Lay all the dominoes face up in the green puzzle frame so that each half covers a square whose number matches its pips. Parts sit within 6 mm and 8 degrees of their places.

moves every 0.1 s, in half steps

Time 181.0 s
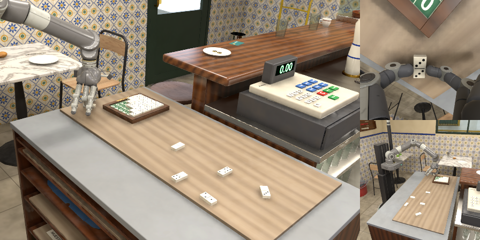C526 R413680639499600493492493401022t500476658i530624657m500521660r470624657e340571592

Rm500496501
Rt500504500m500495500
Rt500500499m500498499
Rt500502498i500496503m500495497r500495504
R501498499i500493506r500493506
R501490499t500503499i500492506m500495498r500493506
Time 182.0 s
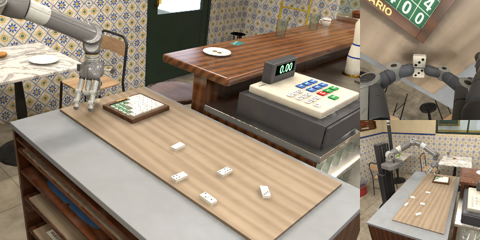C526 R419671638501600496482496402018t500477658i530612667m500518660r470612667e341567591

R611480471513550494500i500492505m500496499r500493505
R624488468513554494500r500495503
R621488471514554495500r500496502
R596492476514544495500r500499500
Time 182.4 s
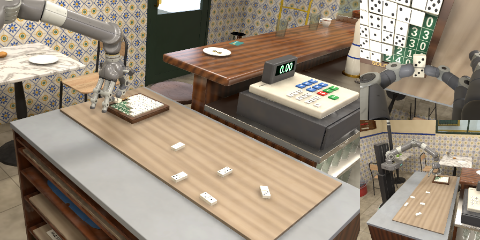C526 R445667632505600504445506417017t500477658i530604672m500518660r470605671e355570591

R566500481510530496500r500499500
R533502492506516498500
Ri500501499
hold
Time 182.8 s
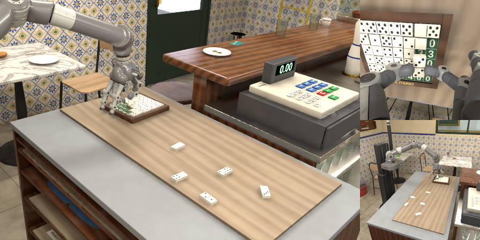C526 R454667629507599509433511427017t500477658i530604672m500518660r470604671e360571590

hold
hold
hold
R500514500501500501500t500502499i500501500m500497498r500502499
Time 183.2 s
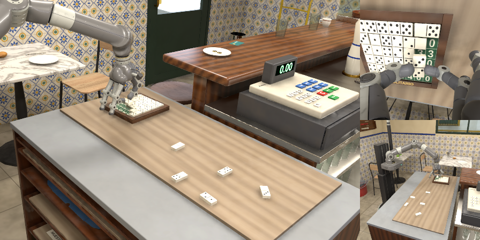C526 R454667629507599509433511426017t500477658i530605671m500518660r470604671e360571590

R500526500503500503500i500503499r500503498
R501530499i500504498r500505498
R501524499i500504497r500505497
R503516500t500501499i500504497m500498499r500504497
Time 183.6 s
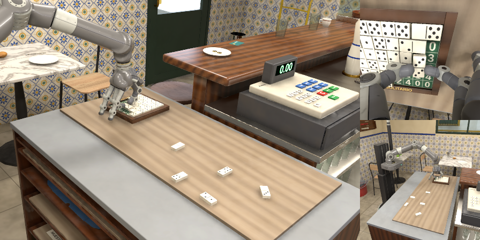C526 R454674629506599510433511427017t500477658i530609669m500518660r470609669e362574591

R506510500i500503498
R506506500t500501500i500500501m500499500r500500501
Rt500499500i500497502m500501500r500499502
R500500500t500498500m500502500
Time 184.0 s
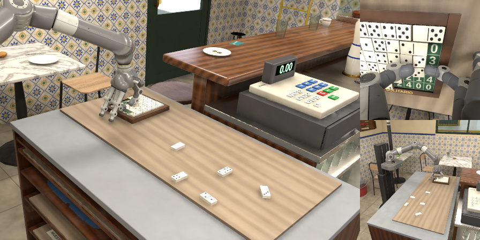C526 R455675630506599510433511427018t500477658i530609669m500518660r470611668e363575591

Rt500496500m500504500r500498501
Rt500498500i500507495m500504500r500505496
Ri500512492r500505496
R500498500t500501500i500513490r500508494
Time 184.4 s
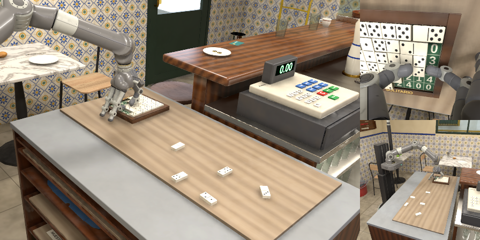C526 R455675630506599510433511427024t500474658i530616664m500522660r470609669e363575591

R500486500i500510492r500516487
R502476496500498500500t500497500m500504500r500515488
R513478472499486499500
R530484447497468497500i500505496r500508493e522474483
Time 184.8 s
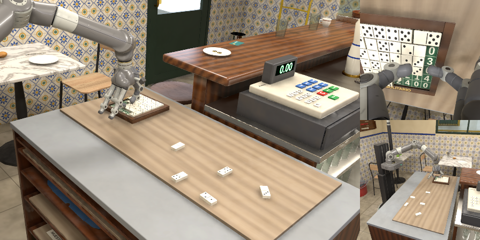C526 R456671627506599509437511423028t500473658i530619662m500525660r470621660e363572590

R548488415497450497500r500503497e540468473
R559488392496438496500i500505496e556458461
R564488382495432494500
R565490384495430494500
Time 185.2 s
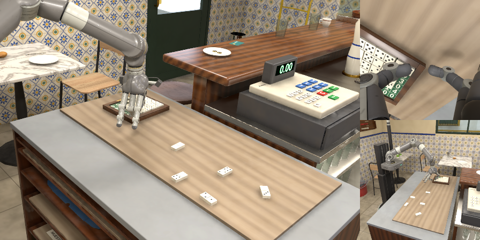C526 R470668602506599509484510402031t500472658i530623658m500526660r470624657e374563581

R565492384493430495500
R565490384493430495500i500502498
R564492382495430494500
R564494382495430494500
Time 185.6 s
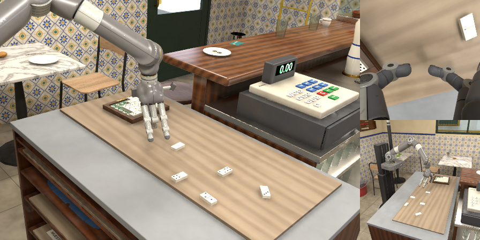C526 R485667576505600508538505408031t500471658i530623659m500526660r470624657e390556567

R564496385495432494500
R564496385495432494500e564498433
R562498383496430496500
R564500385496430496500
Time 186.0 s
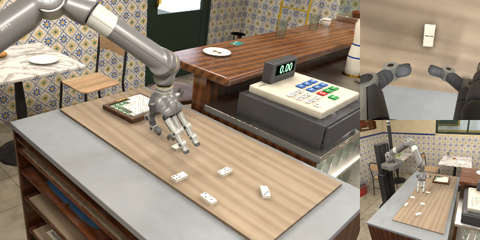C526 R499666550505600507580500441031t500471658i530623659m500526660r470624657e405555551

R565502384495430494500
R564504385493432495500i500503497
R562504386493432495500
R564506385496430496500
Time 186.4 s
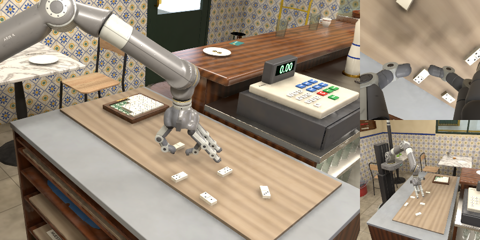C526 R514667524505600505599496491031t500471658i530623659m500526660r470624657e418559532

R562508383496430496500
R562508383496432496500
R559508392496434496500
R557510396496436496500
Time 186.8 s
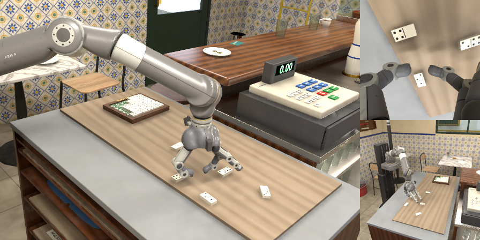C526 R527669499504600505590494543031t500471658i530622659m500526660r470624657e429572512

R548510412496446496500
R535510431497460497500
R521506463499478496500
R508504488500492497500
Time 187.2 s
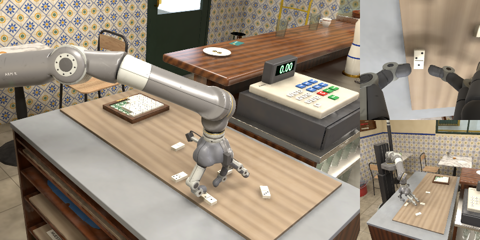C526 R534671486505600505576493565031t500471658i530622659m500526660r470624657e434587498

hold
hold
hold
hold
R501516501
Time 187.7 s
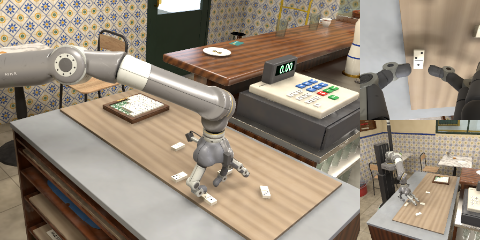C526 R534671486505600505576493565031t500471658i530622659m500526660r470624657e434587498

R501534501
R500538500
R500530500500502500500t500504500i500502498m500495500
R499518499t500508500m500493500
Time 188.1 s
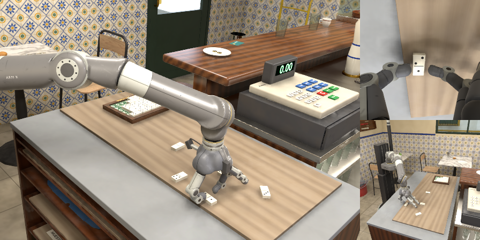C526 R534678486505600505577493564030t500472658i530622659m500525660r470624657e435591498

R500510500t500502499i500501499m500497498r500498502
R500504500t500502500i500503497m500497500r500501500
R500502500t500502500m500495500
Rm500496501
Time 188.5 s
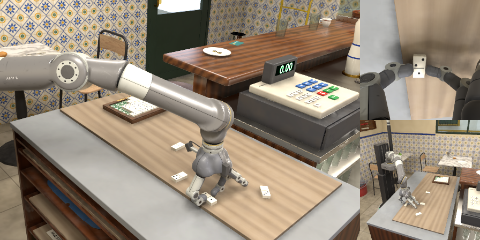C526 R534680486505600505577493564021t500476658i530621660m500520660r470625657e435591498

Rt500504500m500495500
Rt500500499m500498499
Rt500502498i500501499m500495497r500498502
R500500500i500497502r500494505
R500490500t500503499i500495504m500495498r500492507
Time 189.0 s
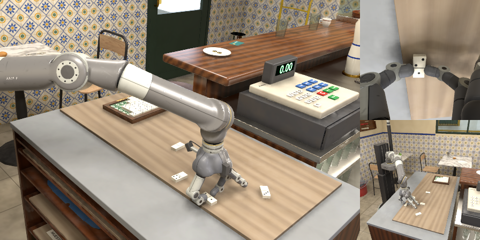C526 R534679486505600505577493564018t500477657i530617664m500518660r470621661e435591498

R498478504i500495504r500492507
R486472526500506500500i500498502r500493506
R471474549499514501500e480426555
R457478578499520501500m500496498
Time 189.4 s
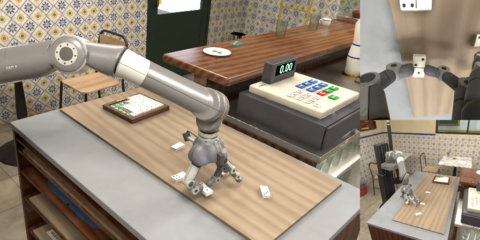C526 R530674494505600504581493558017t500477658i530612667m500518660r470612667e433582504

R447482597499526501500
R442486607499528501500
R438486611499530501500
R436488612500530503500
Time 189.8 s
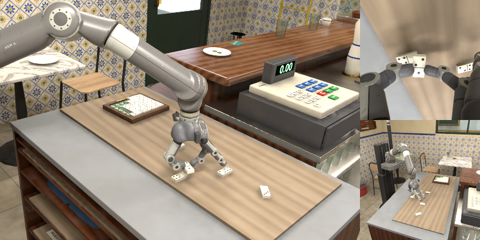C526 R516671518506600503592494538017t500477658i530613667m500518660r470612668e424564522

R438488614500530503500
R438488614500530503500e450466579
R436488615500530503500e447472579
R438488614499530501500
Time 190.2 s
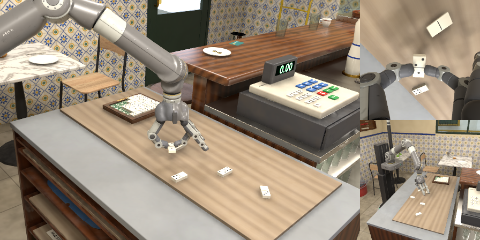C526 R504669540505600501598495518017t500477658i530613667m500518660r470612668e412555539

R438488614499530501500
R438490614501530501500
R439492612501530501500
R439494612499530501500
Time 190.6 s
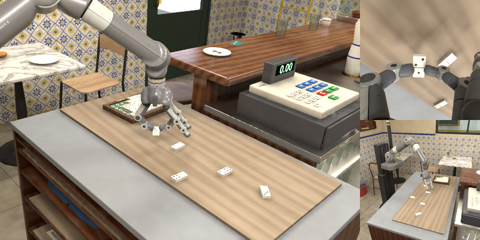C526 R489666569505600500600495491017t500477658i530613667m500518660r470612668e400552554

R438494614499530501500
R435496614500530500500e444510560
R436498612500530500500e445514559
R438500614500528500500e450520555
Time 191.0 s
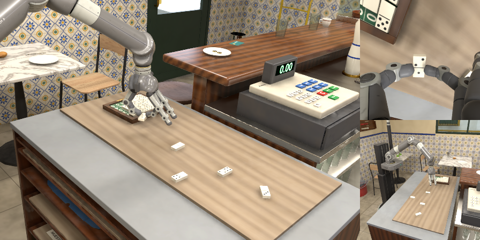C526 R474665594505600498595495468017t500477658i530613667m500518660r470612667e387553567

R439500612500528500500e452524551
R438500614500530500500
R438500614500530500500
R438502614500530500500
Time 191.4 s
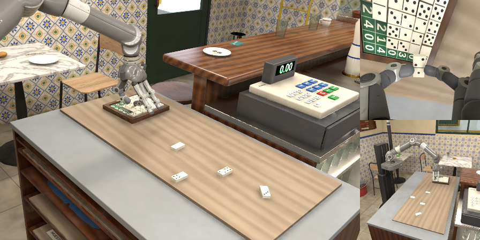C526 R460665620504600496585494447017t500477658i530613667m500518660r470612667e377560578

R439504610500530500500
R448504592501524499500
R462506569501518499500
R479504537
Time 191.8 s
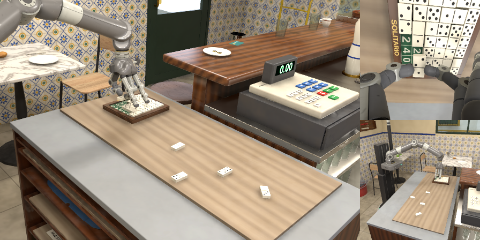C526 R450667638505600495574493433017t500477658i530613667m500518660r470612668e370568586

R496502511501502501500
R501500499
hold
Rm500497499
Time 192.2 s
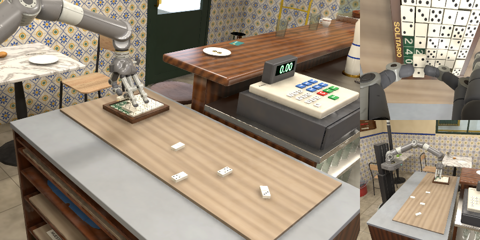C526 R450667639504600496574494433017t500477658i530613667m500518660r470612668e371569586

R499512501492502497500t500502499i500501499r500501499
R499528501481502490500i500502499r500502498
R497532503485502492500
R499526501495500497500i500502499m500498499r500500499
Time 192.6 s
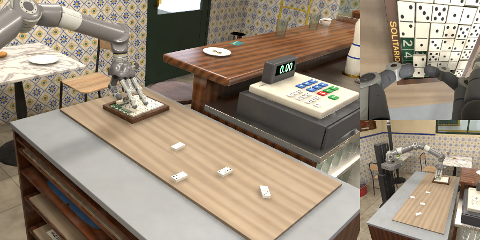C526 R449672639508599486573485433017t500477658i530614666m500518660r470613666e369575589

R506516498i500503498r500499501
R507512499500500500500t500501499r500499500
R504508502i500501500m500499500r500501500
Rt500499500i500498502m500501500
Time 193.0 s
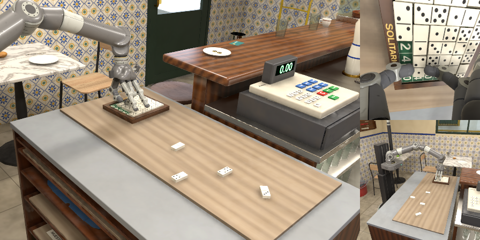C526 R450675639508599486573484433018t500477658i530615665m500518660r470613666e371578589

R501498499t500498500m500502500
Rt500496500m500504500
Rt500498500i500504497m500504500r500504497
Ri500507494r500507494
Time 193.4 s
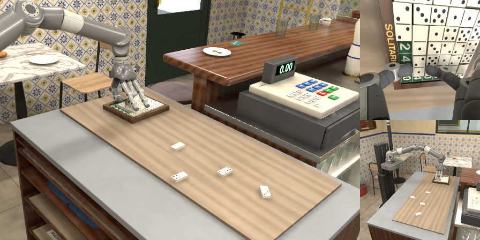C526 R451675639508599486573484433024t500474658i530616664m500521660r470615665e371578589

Rt500501500i500508493r500508493
R500490500r500507494
R501478499t500499500m500502500
R514476482t500497500m500504500r500503497
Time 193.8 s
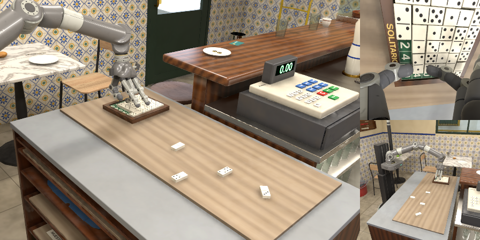C526 R451671639509599486573484433025t500475658i530618663m500523660r470623658e371577589

R532482461501500499500
R555488435504502496500r500501499e511472485
R572490415507502496500e520466477
R579490406507500496500e533466471
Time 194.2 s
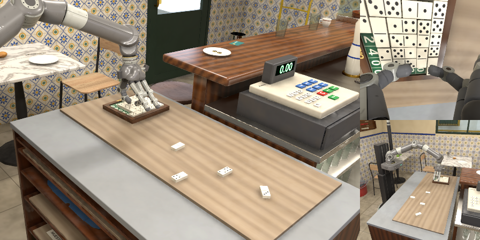C526 R462669626510599489572485432030t500472658i530618663m500526661r470625657e374570585

R582488406507500496500
R581490407507502496500
R578492407507502493500
R579494406507502493500
